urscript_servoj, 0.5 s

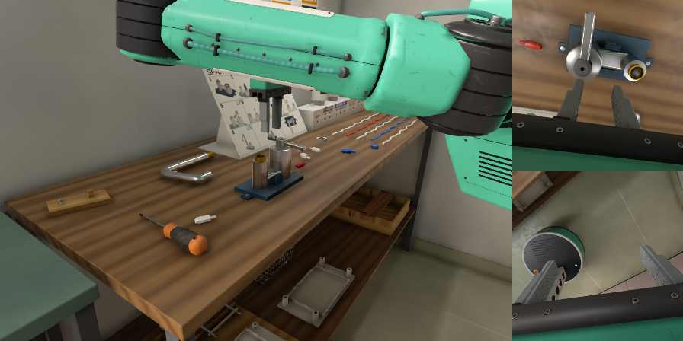R joints 1 114 14 103 117 -98 18, 442 -521 326, 0 0 -100, 0 -100 0, 110. L joints 105 52 -100 112 -80 88 83, 530 241 150, -2 -1 -100, -40 92 0, 38. Torso joints 597. Base. Camera -168 676 351, 81 -46 -36, -49 -87 1
servoj([0.0228, 1.9865, 0.2441, 1.8009, 2.0419, -1.7146, 0.3119]) # right
rq_move(0) # right
servoj([1.8241, 0.9056, -1.7464, 1.9581, -1.3989, 1.5370, 1.4504]) # left
rq_move(167) # left
set_torso([0.597])
set_base([0.000, 0.000, 0.0000])

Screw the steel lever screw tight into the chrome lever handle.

servoj([0.0215, 1.9861, 0.2437, 1.8019, 2.0409, -1.7130, 0.3124]) # right
servoj([1.8251, 1.1431, -1.7833, 1.8408, -1.4550, 1.5636, 1.1015]) # left
rq_move(160) # left
set_torso([0.598])
